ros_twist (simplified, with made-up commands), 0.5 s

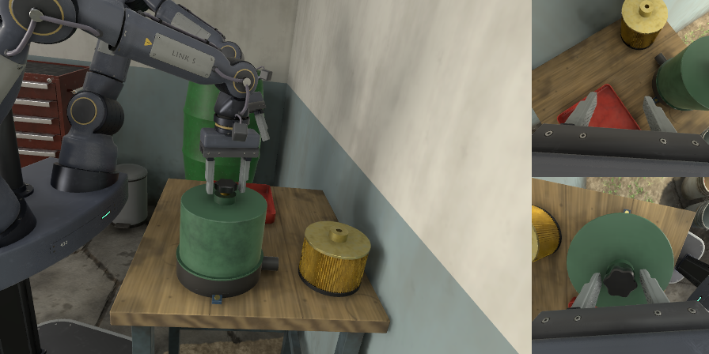R 489 34 212, 0 0 -100, -84 -54 0, 58. L 487 278 252, 47 -18 -87, -37 -93 0, 70. Base. Camera 692 -620 526, -17 91 -38, 97 23 12

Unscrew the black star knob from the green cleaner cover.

right_twist: {linear: {x: 0.000, y: 0.000, z: -0.001}, angular: {x: 0.00, y: 0.00, z: 0.00}}
right_gripper: {position: 0.035}
left_twist: {linear: {x: 0.000, y: 0.000, z: 0.000}, angular: {x: 0.00, y: 0.00, z: 0.00}}
left_gripper: {position: 0.070}
cmd_vel: {linear: {x: 0.000, y: 0.000}, angular: {z: 0.000}}
